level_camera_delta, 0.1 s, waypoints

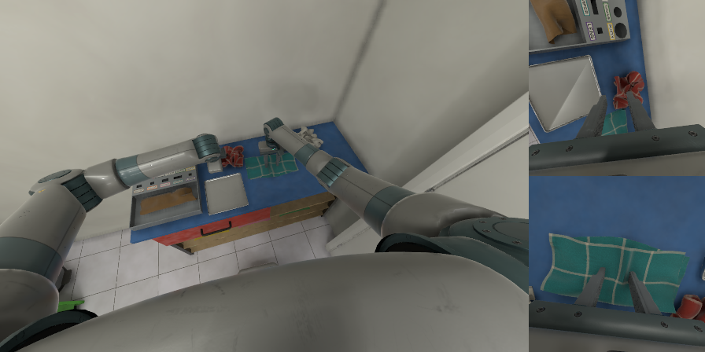R 40 816 579, 0 100 0, -98 0 -20, 49. L -200 662 490, -10 88 47, -19 -48 86, 42. Base. Head -12 58. Camera 1610, 0 85 53, 100 0 0

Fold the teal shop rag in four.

R500503499500501501495 L500500500502500501500 B500500500 E499499
